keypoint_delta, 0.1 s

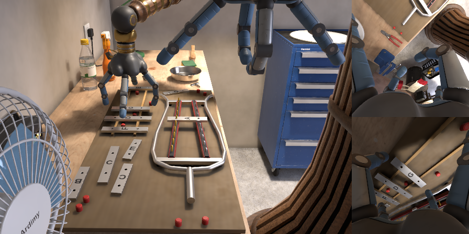R -163 443 1028, 0 100 0, 100 0 -1, 150, tips 0 -85 179, 146 0 158, 0 85 179, -146 0 158. L 125 161 516, 0 100 0, 1 0 100, 36, tips 0 28 163, 146 0 158, 0 -28 163, -146 0 157. Base. Camera 499, 0 44 90, 100 0 0

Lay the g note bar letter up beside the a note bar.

R500514499504499500495500500t500500500i501500500m500500500r499500500 L500500500500500504500500495i500500499m500499500r500500500 B500500500
